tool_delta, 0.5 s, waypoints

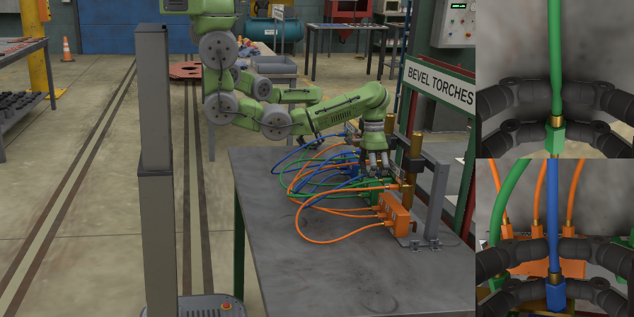R 429 585 1375, 5 99 -16, -10 16 98, 3, tips 18 -10 130, 18 9 129, -18 13 129, -18 -12 130. L 341 742 2080, 3 100 5, -91 0 41, 3, tips 18 11 129, 18 -9 129, -18 -12 127, -18 14 129. Base. Camera 738, 0 36 93, 100 -1 0

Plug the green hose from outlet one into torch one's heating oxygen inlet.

R499501498500500500508t500492501i500509501m500505502r500495501 L519519475500500500497t500486491i500522484m500520487r500478485 B500500500
